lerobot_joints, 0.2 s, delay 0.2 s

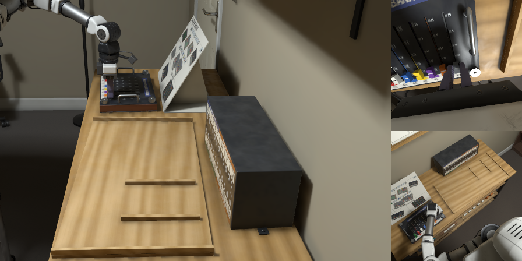R joints -89 102 102 122 86 74 -41, 596 205 855, 0 0 -100, 18 -98 0, 16. Torso joints 628. Base. Camera 874 -1287 1462, 2 89 -45, 100 0 5
{"j1.pos": -89.0, "j2.pos": 102.1, "j3.pos": 101.6, "j4.pos": 121.8, "j5.pos": 85.5, "j6.pos": 74.1, "j7.pos": -41.3, "grip.pos": 15, "t1.pos": 627.6, "forward.pos": 0.0, "left.pos": 0.0, "turn_left.pos": 0.0}

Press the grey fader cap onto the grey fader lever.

{"j1.pos": -89.1, "j2.pos": 102.5, "j3.pos": 101.0, "j4.pos": 121.8, "j5.pos": 84.8, "j6.pos": 74.5, "j7.pos": -41.1, "grip.pos": 25, "t1.pos": 627.8, "forward.pos": 0.0, "left.pos": 0.0, "turn_left.pos": 0.0}
